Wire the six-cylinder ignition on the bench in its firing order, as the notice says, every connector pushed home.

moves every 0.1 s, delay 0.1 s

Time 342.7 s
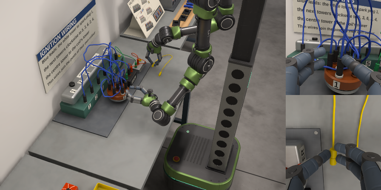C543 R519844692500600503596501473006t500487645i512510646m488510647e620771699 L486821602413484546547500588028t500523646i512478647m488478647e575771600

R494479509513486512500
R494478509513485513500
R494478508514485513500
R494478508514485513500
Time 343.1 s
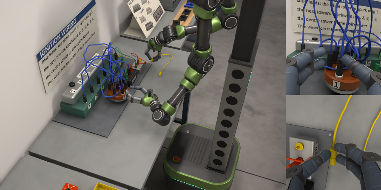C543 R517837695485598516598516490006t500487645i512510646m488510647e625770700 L486821602413484546547500588028t500523646i512478647m488478647e575771600

R495480508514485512500
R494480508514485512500
R494482508515485512500
R493483508515485513500
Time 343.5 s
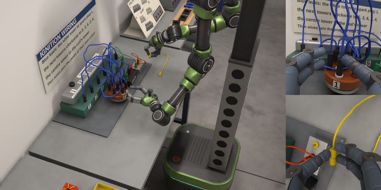C543 R514831698469591527595530510006t500487645i512510646m488510647e631769701 L486821602413484546547500588028t500523646i512478647m488478647e575771600

R494485508515486513500
R494486508514486513500
R494487508514485512500
R494488508515485512500
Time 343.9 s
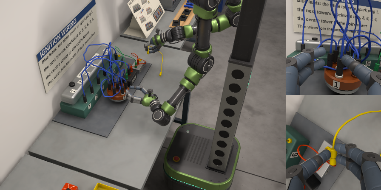C543 R512825701452580535587539530006t500487645i512510646m488510647e636767702 L486821602413484546547500588028t500523646i512478647m488478647e575771600

R494489508515485512500
R495491508513487511500
R496493507511487509500
R496494507511489509500
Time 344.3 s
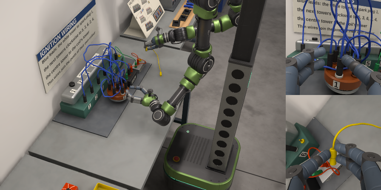C543 R509822704436567538575543550006t500487645i512510647m488510647e639766701 L486821602413484546547500588028t500523646i512478647m488478647e575771600

R496494507512488509500
R496493507513487511500
R496493507514486511500
R496493507514485511500
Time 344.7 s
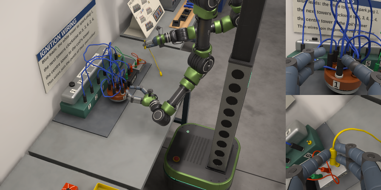C543 R507820706425555536563542565006t500487645i512510647m488510647e641766698 L486821602413484546547500588028t500523646i512478647m488478647e575771600

R495493507514484511500
R495493507514484511500
R495493507515484511500
R495493507515485511500
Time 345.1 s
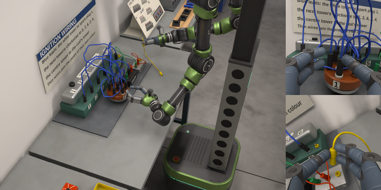C543 R505817708413540530545537581006t500487645i512510647m488510647e639766692 L486821602413484546547500588028t500523646i512478647m488478647e575771600

R495493508515485511500
R495492508515485510500
R495492508515484510500
R495491508515484510500
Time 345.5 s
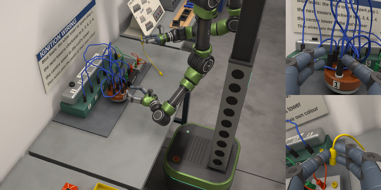C543 R503814710405525520526527593006t500487645i512510647m488510647e634768688 L486821602413484546547500588028t500523646i512478647m488478647e575771600

R495491508515484510500
R495491508515484510500
R495491508515485510500
R495491509515485510500
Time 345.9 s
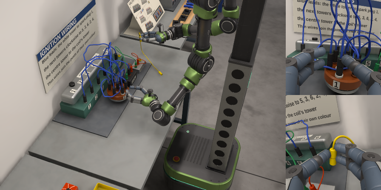C543 R501811713401511505507512599006t500487645i512510647m488510647e626769688 L486821602413484546547500588028t500523646i512478647m488478647e575771600

R496491509515485509500
R498491510513485509500
R500492508511488507500
R501494507508491505500
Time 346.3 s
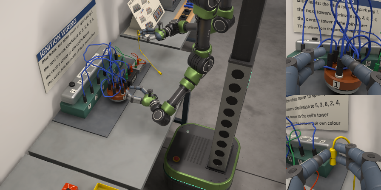C543 R500808715401501490490496599006t500487645i512510647m488510647e617771691 L486821602413484546547500588028t500523646i512478647m488478647e575771600

hold
R501498502502497501500
hold
hold
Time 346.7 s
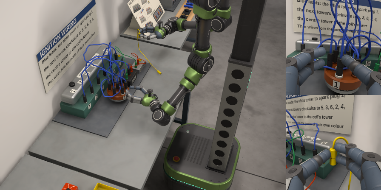C543 R500807716401499484484490598006t500487645i512510647m488510647e614771693 L486821602413484546547500588028t500523646i512478647m488478647e575771600

hold
hold
hold
R501504500e500504500 L501503500e500504500
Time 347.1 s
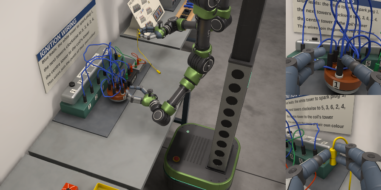C543 R500807716401499483483490598006t500487645i512510647m488510647e613771694 L486821602413484546547500588028t500523646i512478647m488478647e575771600

R501511500e500512500 L501511500e500512500
R501520500e500520500 L501520500e500520500
R501525499e500525500 L501525500e500526500
R501524499e501526500 L501525499e501526501
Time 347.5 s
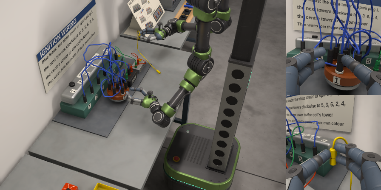C543 R500811716401499483483490598006t500487645i512510647m488510647e613774694 L486825602413484546547500588028t500523646i512478647m488478647e574774600

R501518499e501520500 L501518499e501520501
hold
R501503500 L501503500
hold
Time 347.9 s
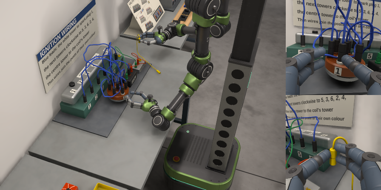C543 R500817716401499483483490598006t500487645i512510647m488510647e614781694 L486831602413484546547500588028t500523646i512478647m488478647e575781601

hold
R495503496501498501500
R487506491501495501500
R475510483501491501500
R464513477501487500500
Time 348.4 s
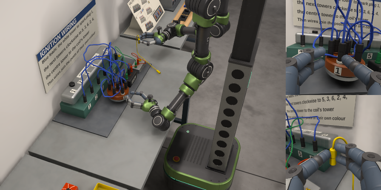C543 R498818715402498481482490598006t500487645i512510647m488510647e612781695 L486831602413484546547500588028t500523646i512478647m488478647e575781600

R459513475501488500500
R457511478500491500500
R458508481
R459506483
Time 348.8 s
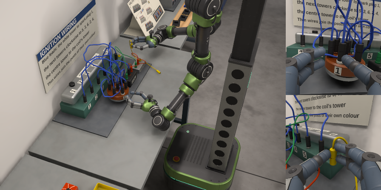C543 R486822708405498470470489595006t500487645i512510646m488510647e600781703 L486831602413484546547500588028t500523646i512478647m488478647e575781600

R461505485
R463505486
R472506490
R481507493
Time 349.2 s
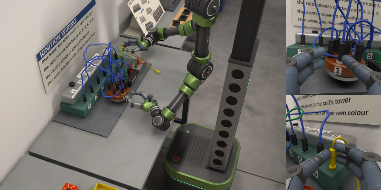C543 R473824703405498468468489594006t500487645i512510646m488510647e587778707 L486831602413484546547500588028t500523646i512478647m488478647e575781601

hold
hold
hold
hold
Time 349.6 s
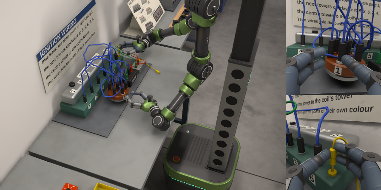C543 R468826701405498468468489594006t500487645i512510646m488510647e581776709 L486831602413484546547500588028t500523646i512478647m488478647e575781601

hold
hold
R501502500500500499500
R501505500499500499500
R501507500
